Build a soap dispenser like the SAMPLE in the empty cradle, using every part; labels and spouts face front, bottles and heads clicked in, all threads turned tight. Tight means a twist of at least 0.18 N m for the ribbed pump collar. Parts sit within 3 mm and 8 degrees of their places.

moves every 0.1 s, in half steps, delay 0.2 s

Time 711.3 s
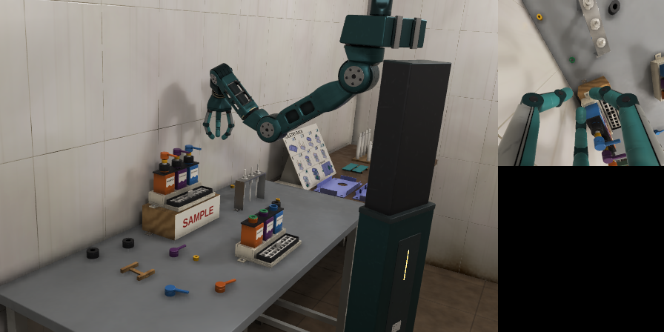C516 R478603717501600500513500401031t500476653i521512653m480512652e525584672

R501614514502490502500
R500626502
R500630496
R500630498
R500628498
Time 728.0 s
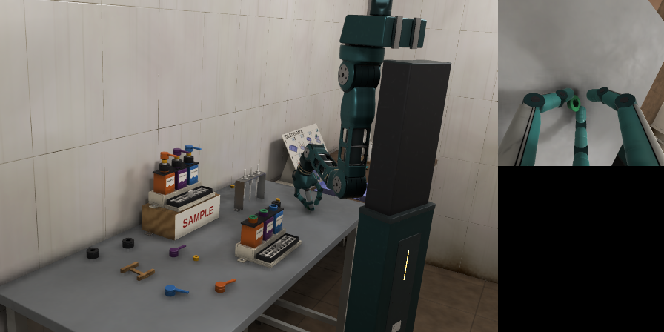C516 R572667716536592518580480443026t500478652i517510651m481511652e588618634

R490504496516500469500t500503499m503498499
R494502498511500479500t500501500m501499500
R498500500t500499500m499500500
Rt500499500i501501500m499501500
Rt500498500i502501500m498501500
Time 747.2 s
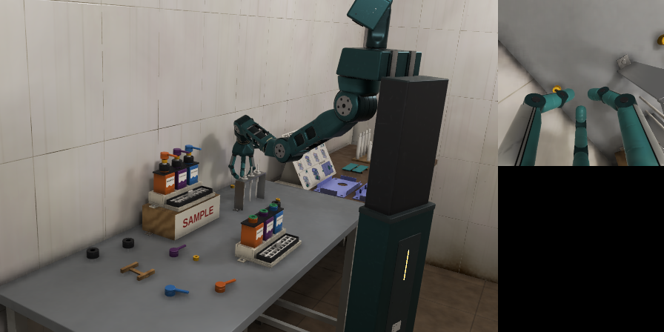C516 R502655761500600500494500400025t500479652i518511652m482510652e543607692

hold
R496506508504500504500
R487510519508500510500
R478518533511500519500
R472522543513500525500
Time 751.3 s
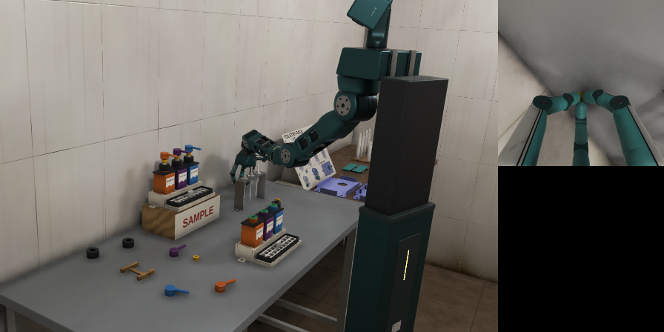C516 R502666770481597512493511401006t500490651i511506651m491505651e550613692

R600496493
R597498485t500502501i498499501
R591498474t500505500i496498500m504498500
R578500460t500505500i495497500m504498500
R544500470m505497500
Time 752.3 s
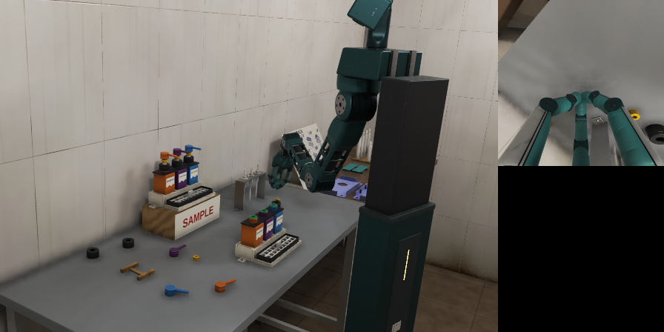C516 R539664763481597512493511401000t500493653i507504653m493504653e571630680

R439496511498492494500t500490499i508505499m492505499
R401494519496488490500t500486499i511507499m488507499
R377494524497484488500
R373494524497484488500i507504501
R385494522496488490500
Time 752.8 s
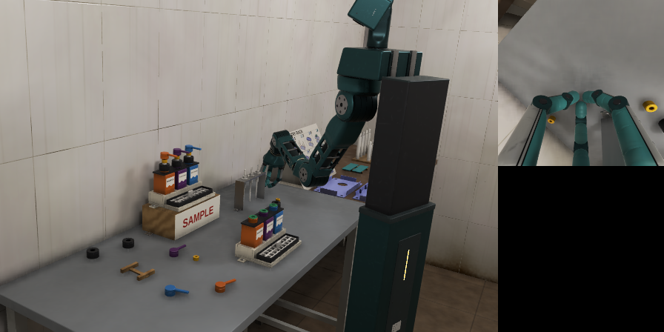C516 R527664765484598509499509400012t500485652i512507652m488507652e564625685

R409492518496490492500
R435494513498492494500
R466498506
hold
hold
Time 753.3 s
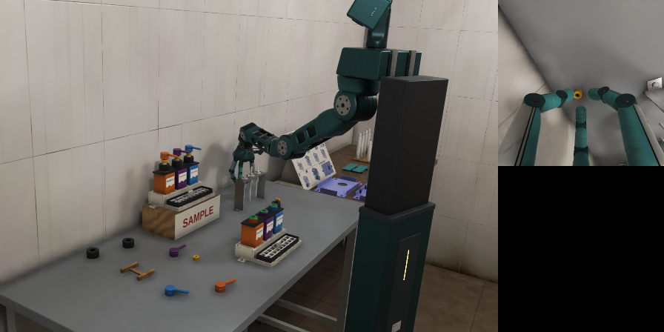C516 R500663771493600504511505401027t500479652i519511652m481511652e545604697

hold
R502516500
R500532502
R500534502
R498524502500500502500
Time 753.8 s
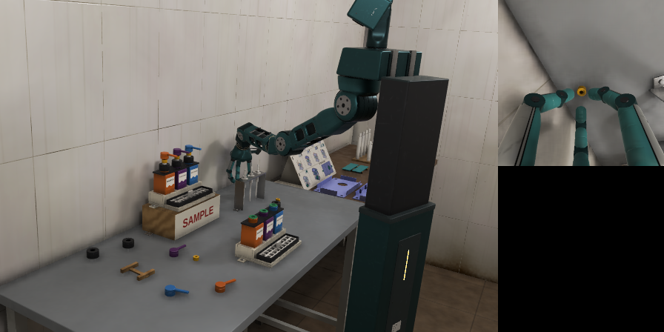C516 R499664771493600505511506401027t500479652i519511652m481511652e544602697

R500514500
hold
R500502500
Rt500502500i498499500m502499500
Rt500504500i496498500m504498500
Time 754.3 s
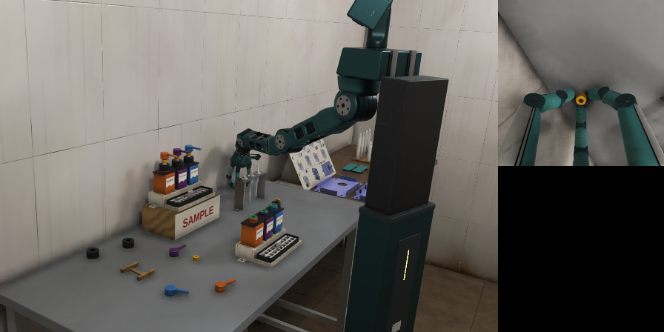C516 R498669771492600505511505401027t500479652i519511652m481511652e543601698

hold
Rt500504500i496498500m504498500
Rt500504500i496498500m504498500
Rt500504500i496498500m504498500
Rt500504500i496498500m504498500
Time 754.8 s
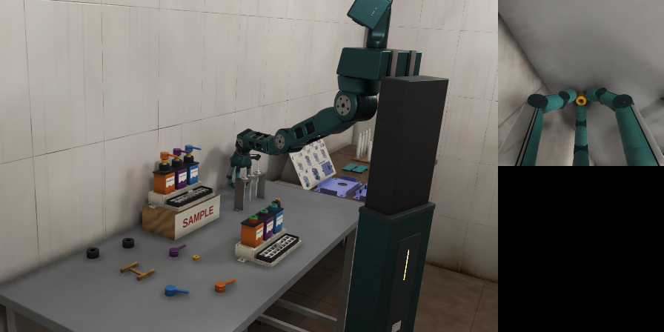C516 R498669771492600505511505401018t500483652i515509652m484509652e543600699

Rt500502499i497498498m503498498
Rt500502498i496498497m504498497
hold
Ri497498498
hold
hold
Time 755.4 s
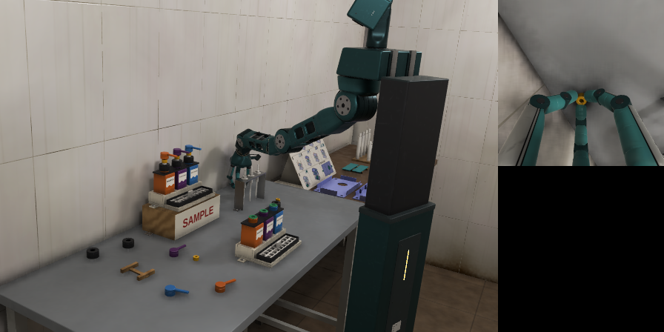C516 R498669771492600505511505401014t500485652i513507652m486508652e543600699

R512496499500502500500
R528492495500504500500
R546490494500506500500
R560492495500506500500
R578494498500506500500
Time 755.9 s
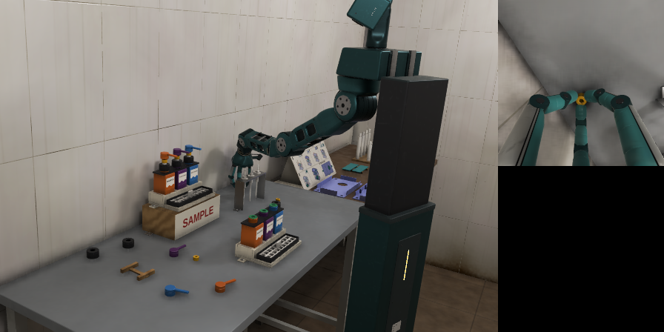C516 R501669771492600505510506401014t500485652i513508652m486508652e545604697

R588498496498506500500
R594500493
R593500488500504498500
R589500480500506498500
R582500468498506500500
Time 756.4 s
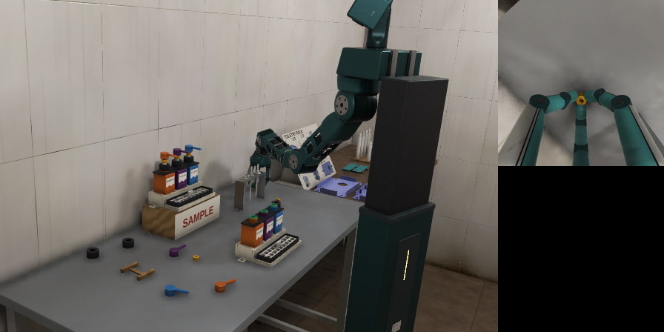C516 R522667769492600505505505400014t500485652i513508652m486508652e558618691

R574502452498504500500
R567502439500504500500
R563500431500506498500
R560500429498506498500
R554502425498506500500
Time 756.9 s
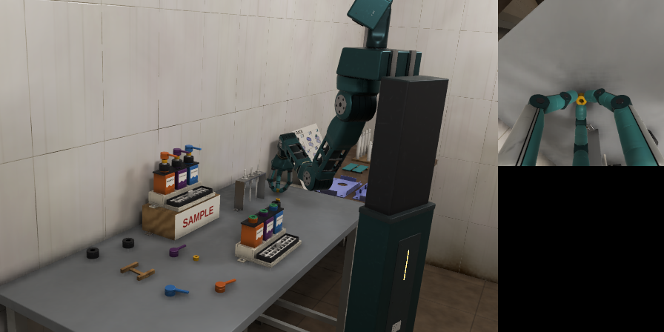C516 R543667759492600506500506400014t500485652i513508652m486508652e571630679

R548502422498504500500
R542502416498504498500
R534502416498506498500
R528502423498506500500
R523504435500504500500
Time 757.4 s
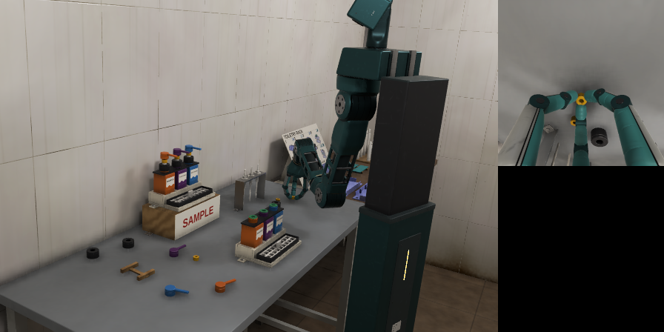C516 R557667738493600506495506400014t500485652i513508652m486508652e579638660

R518506451500504500500
R512506467498504500500
R507502484498504500500
hold
R500500500
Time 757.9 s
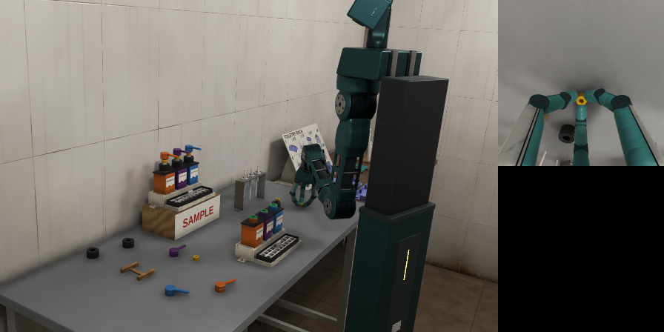C516 R563668722493600506491506401014t500485652i513508652m486508652e584641645

hold
hold
R500504500
R500508500i498498499m502498499
Rt500501500i499499500m501499500
Rt500499500i501500500m499500500
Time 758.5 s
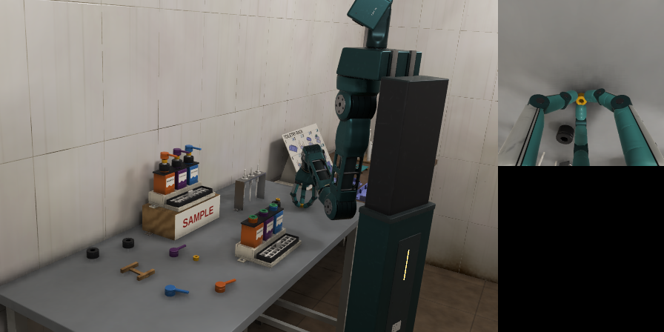C516 R563669722493600506490505401014t500485652i513508652m486508652e584641644

Rt500498500i501501500m499501500
Rt500498500i502501500m498501500
Rt500497500i502501500m498501500
Rt500497500i503502500m498501500
Rm498501500
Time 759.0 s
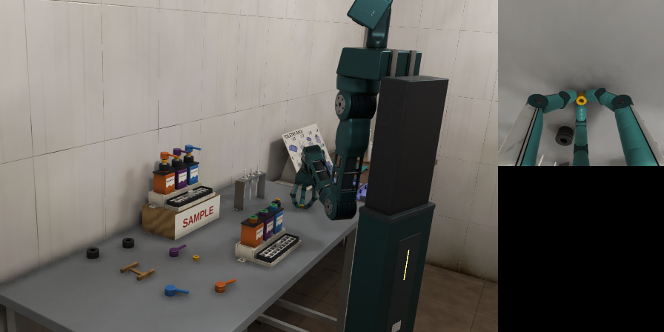C516 R563669722493600506490505401018t500483652i515508652m485509652e585641644

hold
hold
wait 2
R500484502498500496500
R498466502494500494500t500502500i499499500m501499500
R498458502492500492500t500505498i493496497m507496497
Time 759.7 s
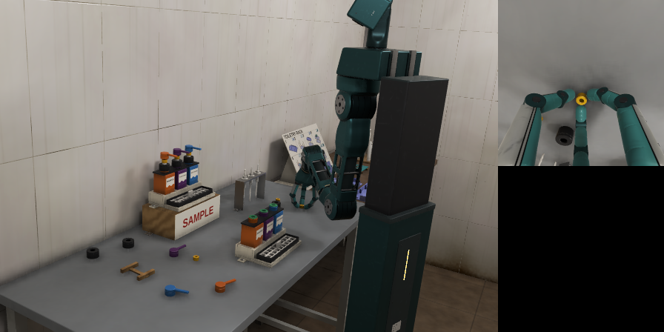C516 R563669721494600506490505401023t500480652i517510652m483510652e585641644

R498462500490500492500t500501500i499500500m501499500
R500478500t500505498i492496496m508495496
R500492500t500512494i485491491m516491491
Rt500500501i499500500m501499500
Rt500495503i507504504m493504504
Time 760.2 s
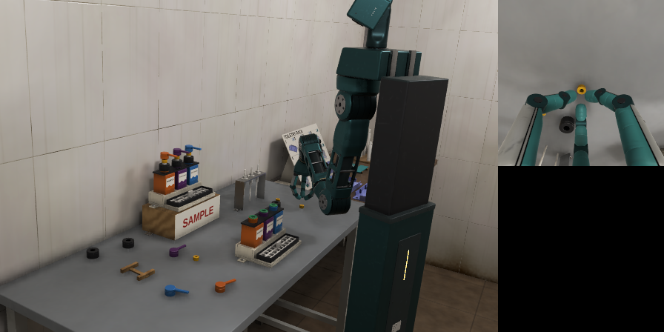C516 R563661722499600500490500401012t500485651i512507650m488507650e581640653

R500498500t500492504
R500492500e500490502
R500476500e500476502
R500462500500500498500e498462502
R500450500e498456506
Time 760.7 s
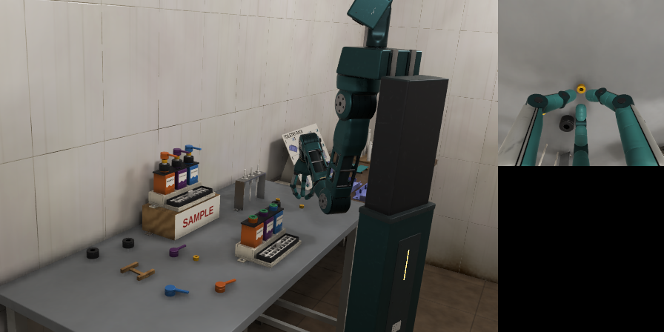C516 R563659722499600500490500401019t500482652i515509652m485509652e581639653

R500448500e498456506
R500452500e500458504
R500458500e500458502
R500462500e500458500
R500462500e500458500
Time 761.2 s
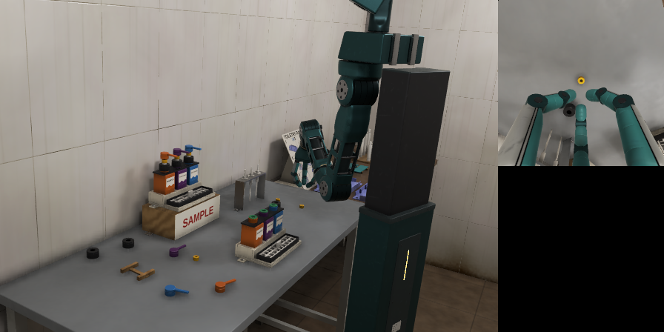C516 R563646722500600500490500401019t500482652i516509652m485509652e581628654

R500464500e502458496
R500478500e502466492
hold
hold
hold
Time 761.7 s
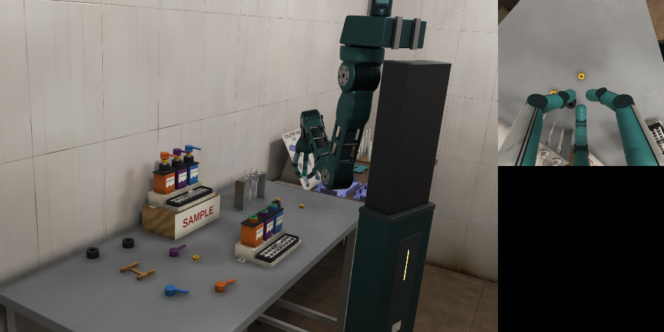C516 R563638722500600500490500401019t500482652i516509652m485509652e581618653

hold
hold
R488488503
R472474509
R447460517500504500500
R425452524498506500500
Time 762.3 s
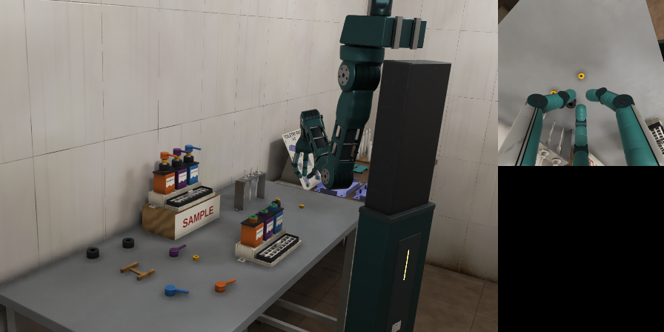C516 R563638722500600500490500401019t500482652i516509652m485509652e581617654

R408456530498508500500
R398468533500512500500
R392480533500514500500
R394490533500516500500
R402500531502516502500
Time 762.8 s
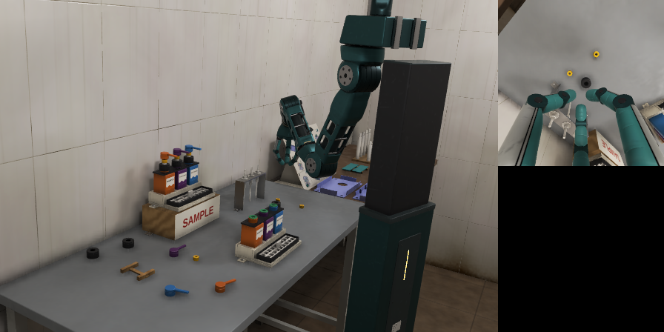C516 R542627729500600500483500401019t500482652i516509652m485509652e567611669

R417508526502514502500
R445514517500510502500
R474514509
R492510504
hold
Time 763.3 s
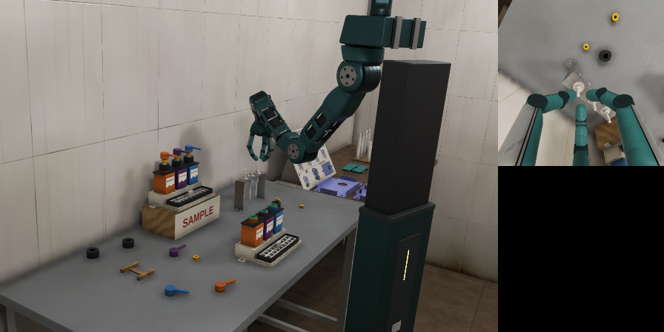C516 R519628736500600500471500404019t500482652i516509652m485509652e552602677

hold
hold
R500522500
R500542500500502500500
R502544500
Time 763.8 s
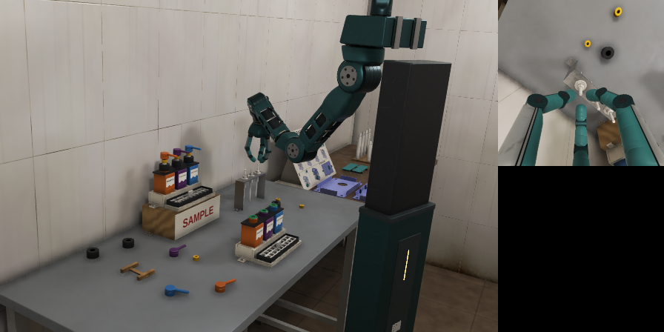C516 R518629736500600500470500404019t500482652i516509652m485509652e552602677

R502530500
R502516500
R500504500
hold
Rt500502500i499499500m502499500
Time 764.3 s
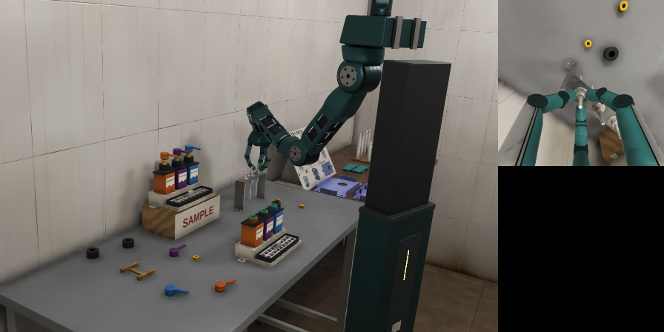C516 R518638736500600499470499405019t500482652i516509652m485509652e554604675

R500500500t500504500i497498500m504498500
Rt500504500
Rt500504500i497498500m504498500
Rt500504500i496498500m504498500
Rt500504500m504498500
Rt500504500i496498500m504498500
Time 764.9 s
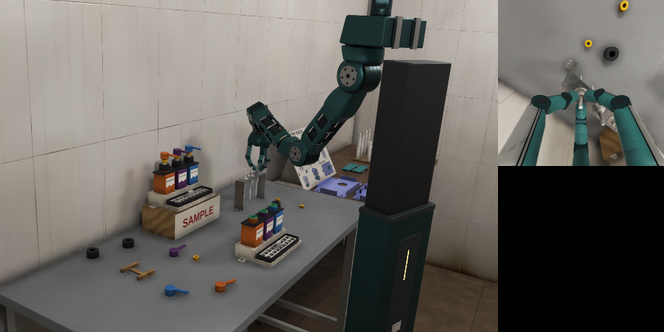C516 R518638736500600500470500405011t500487652i513507652m489507652e554605675

Rt500504500i496498500m504497500
Rt500499500i496498500m501500500
Rt500501500i499500500m502499499
Rt500504498i496498498m506497497
hold
hold
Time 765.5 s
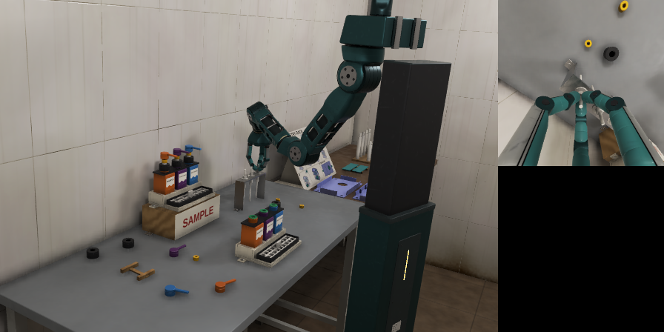C516 R518638736500600500470500405003t500490653i509505653m492505653e554604675

hold
R500484500
R500466500
R500438500
R500418500
R500406500
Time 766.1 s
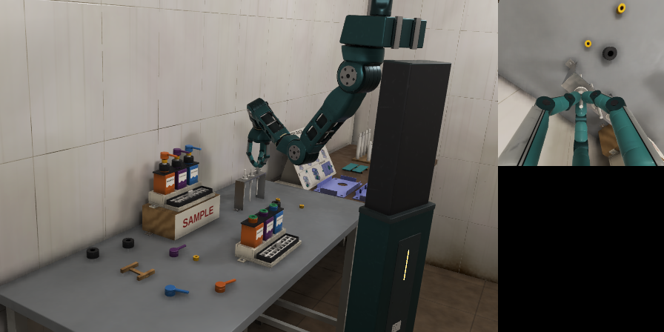C516 R518633736500600500470500405002t500490653i509505653m492505653e553604675

R500404498500498498500
R500408490502496498500
R499418480504492500500
R496432464512482501500
R492442450520474503500
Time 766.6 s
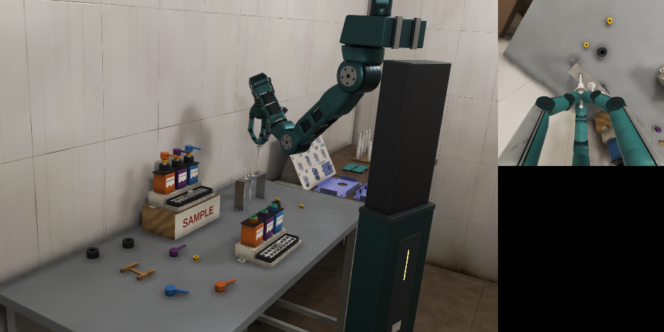C516 R518608735500600501472501404002t500490653i509505653m492505653e547596682

R491448433524468501500
R492450426526464501500
R492452422526464499500
R492448422526466501500
R488446417526470505500i496497497m504497497
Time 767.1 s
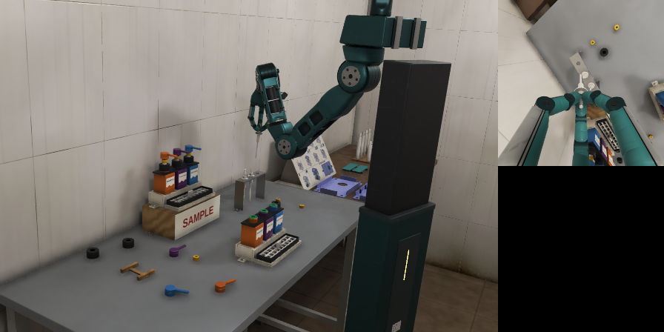C516 R516593720495598521498521402002t500490653i509505653m492505653e543599674

R480446411523472511500
R457458402515468513500
R433476391506462510500
R424502376500450502500
R430524366496442494500
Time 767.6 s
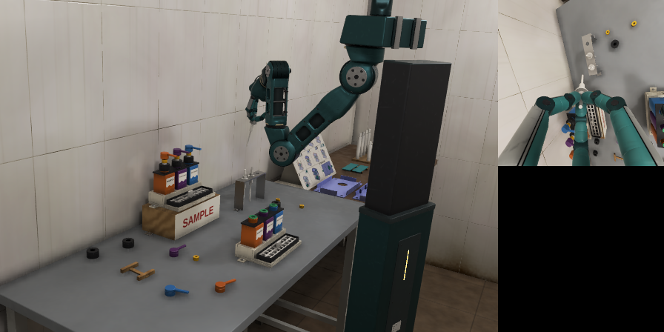C516 R508580696478590537523542412002t500490653i508505652m492505653e536600658

R447540359495438488500
R461546354495438488500
R479550351493440488500
R491550349491444488500i497497498m504496498
R501552352489448485500
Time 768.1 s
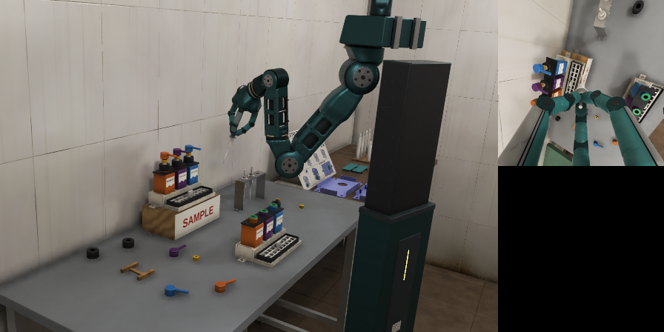C516 R493588659470593520568536436002t500490653i508505652m492505653e538604638

R505556356489452481500
R511562366491456478500
R514560379495462474500t500504498i497497498m504496497
R510546410497472478500i497497498m504496497
R507530444497482486500i497497498m504496497
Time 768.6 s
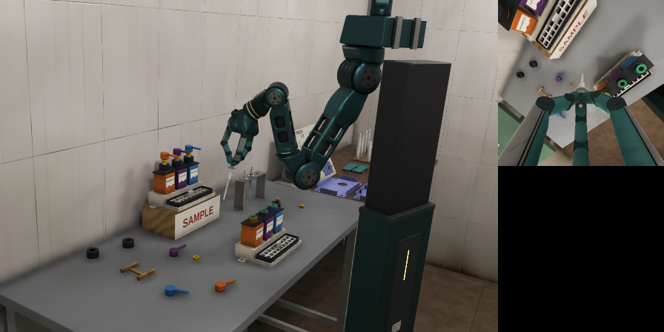C516 R495603621481598502594519470002t500490653i508505652m492505653e548609626

R503516474498492494500i497497498m504496498
R500506494498498498500i497497498m504496498
Ri497497498m504496498
R500500502i497497498m504496497
Ri497497498m504496497
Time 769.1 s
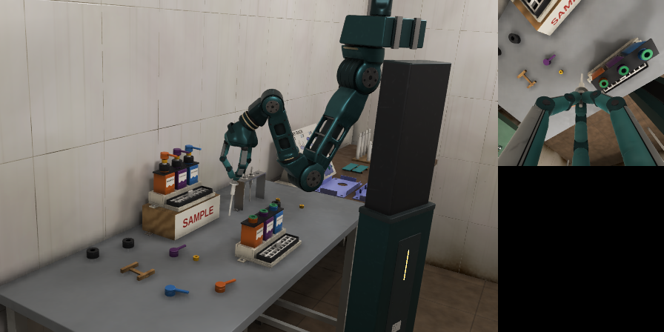C516 R496608610490599500598510481002t500491652i509505652m492505653e550609622

R500490500i497497498m504496497e500490500
R500474500i497497498m504496498e500474500
R500458500i497497498m504496498e498460498
R502450500i497497498m504496498e494454498
R502450500i497497498m504496497e494454498
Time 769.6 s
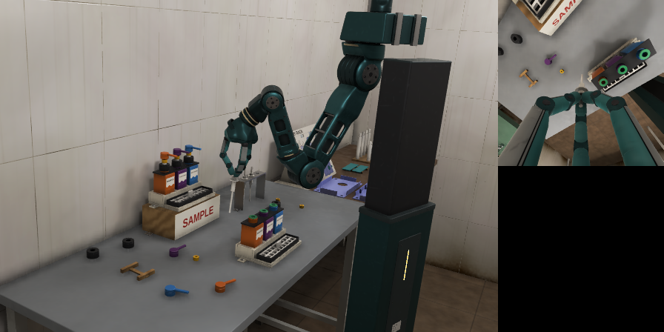C516 R496604610490599500598510481002t500491652i509505652m492505653e550606622

R500456500i497497498m504496497e498456500
R498468500i497497498m504496497e508462504
R500486500i497497498m504496498e510478504
Ri497497498m504496498
Ri497497498m504496498
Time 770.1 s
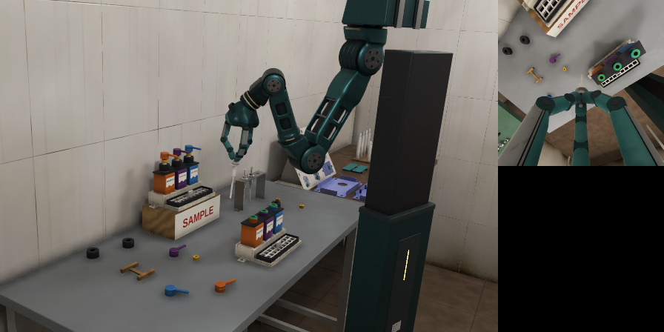C516 R496593610490599500598510481002t500491652i509505652m492505653e550595622

Ri497497498m504496497
Ri497497498m504496497
Ri497497498m504496497
Ri497497499m504496498 B496500493
Ri497497498m504496498 B489500479
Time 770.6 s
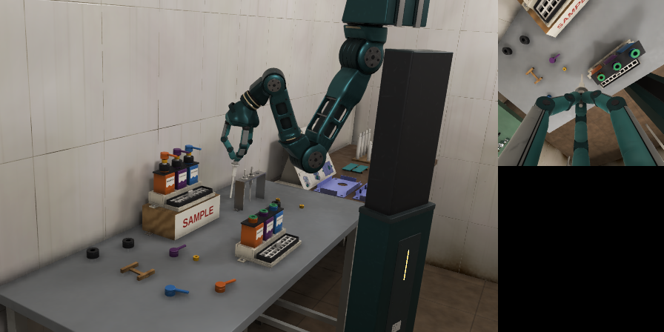C516 R496594610490599500598510481002t500491652i509505652m492505653e550594622

R502498500i497497498m504496498 B481501463
Ri497497498m504496497 B474501449
Ri497497498m504496497 B468502439
R502498498i497497498m504496497 B465502431
Ri497497498m504496498 B464502429
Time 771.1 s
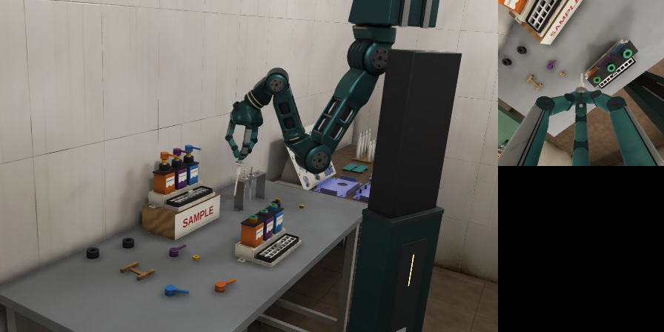C516 R501594616490600501595510469002t500491652i509505652m492505653e555594621

Ri497497498m504496498 B464502430
Ri497497498m504496498 B466502435
Ri497497498m504496497 B471502444
Ri497497498m504496497 B477501456
Ri497497498m504496497 B485501472
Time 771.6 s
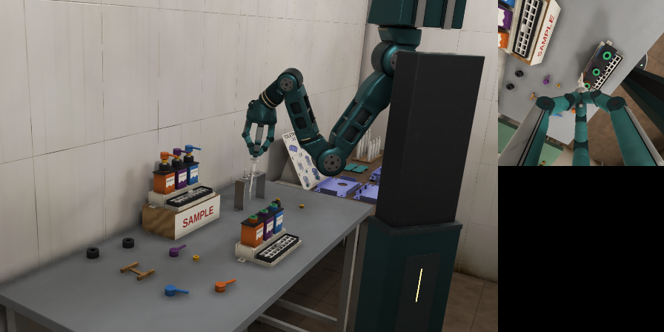C516 R512593625490599503584510446002t500491652i509505652m492505653e565594617

R498502502i497497499m504496498 B493500488
Ri497497499m504496498
Ri497497498m504496498
Ri497497498m504496498
Ri497497497m504496497
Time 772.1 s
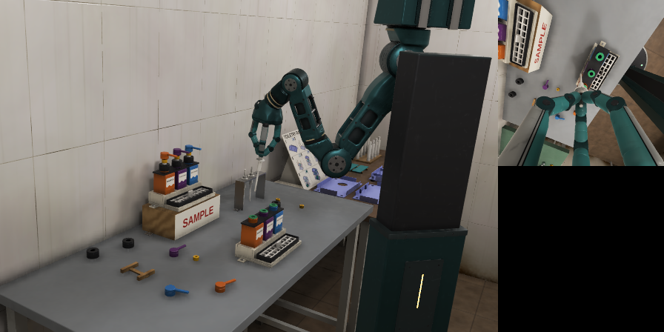C516 R515594626491599504580510440002t500491652i509505653m492505653e569594614

R502498496i497497498m504496497
Ri497497498m504496497
Ri497497499m504496498
Ri497497499m504496498
Ri497497498m504496497
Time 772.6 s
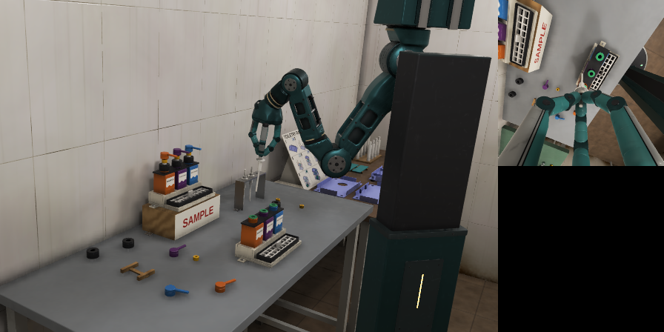C516 R515593626491599504580510441002t500491652i509505652m492505653e569594614

Ri497497498m504496497
R506510496498500498500i497497498m504496498
R512522493496500494500i497497498m504496498
R518538491496502490500i497497498m504496498
R522548491495502488500i497497498m504496497
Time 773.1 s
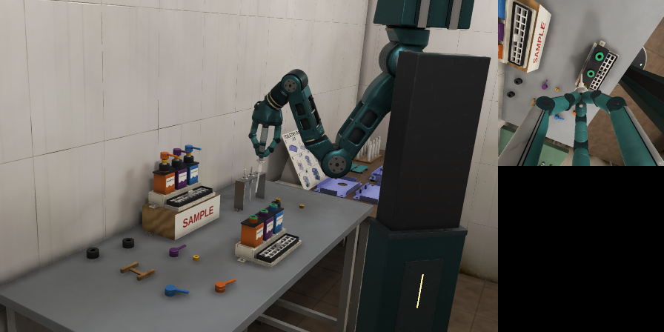C516 R516595626492600503580508440002t500491652i509505652m492505653e570594614

R518544493496500490500i497497498m504496497
R510532496498500496500i497497498m504496497
R504518498i497497498m504496497
Ri497497498m504496497
Ri497497498m504496498
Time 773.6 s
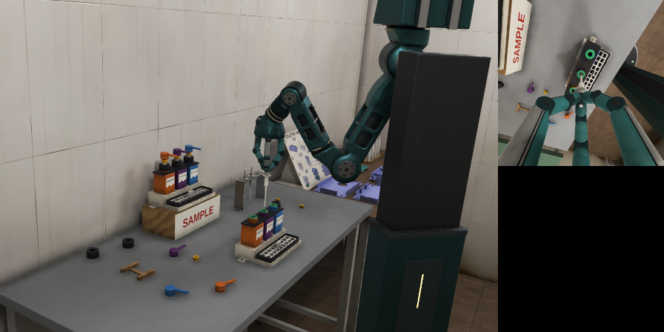C516 R521605624500600500580500440002t500491652i509505652m492505653e577598614

Ri497497498m503496498
Ri497497498m503496498
R498502498i497497498m504496497
R496504498i497497498m504496497
R496508498500500498500i497497498m504496497
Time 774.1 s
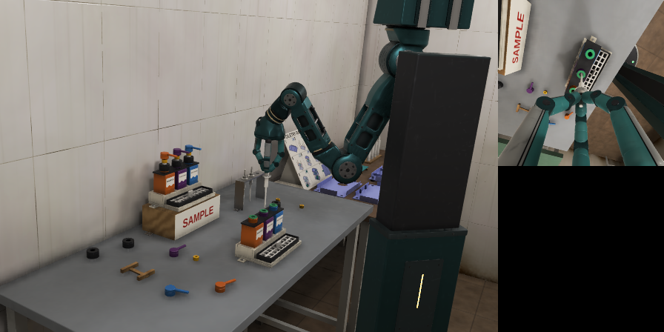C516 R520605624499600500580501440002t500491652i509505652m492505653e578598614

R498510500i497497498m504496498
R498512500i497497498m503496498
R500512500i497496498m503496498
R502508500i497497498m504496497
R502504500i497497498m504496497
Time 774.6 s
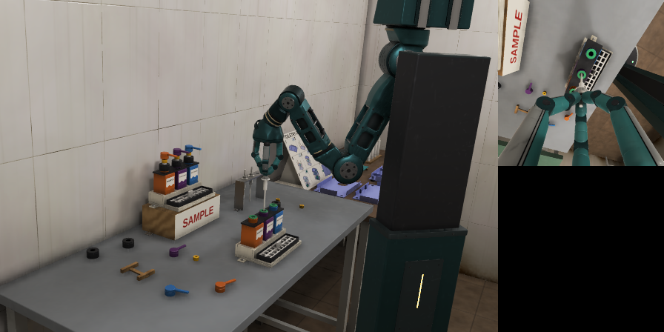C516 R520608624500600500580500440002t500491652i509505652m492505653e579598614

Ri497497499m504496498
Ri497497498m503496498
R500502500i497496498m503496498
R500522500i497496498m504496498
R500546500i497497498m504496497
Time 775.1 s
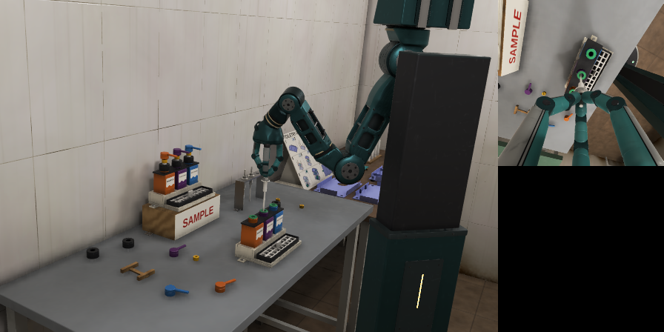C516 R520609624500600500580500440002t500491652i509505652m492505653e580599614

R502558500i497497498m504496497
R502556502i497497498m504496497
R502542502i497496498m503496498
R502526500i497496498m503496498
R500514500i497496498m503496498
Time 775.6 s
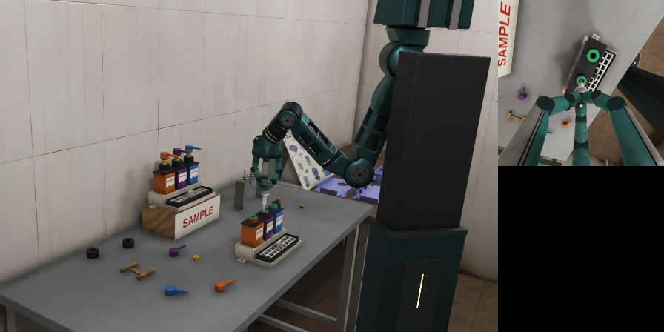C516 R520621624501600500580500440002t500491652i509505652m492505653e587601614

R498510500i497496498m504496498
R500508500i497496498m504496498
R502508500i497496498m504496498
R500508500i497496498m504496497
R500508500i497496498m504496497
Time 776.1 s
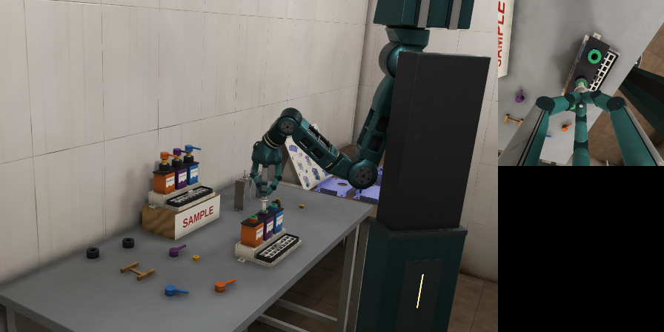C516 R520625624500600500580500440002t500491652i509505652m492505653e590602614

Ri497496498m504496497
Ri497496498m503496498
R500500500i497496498m503496498
Ri497496498m503496498
R500502500i497496498m503496498
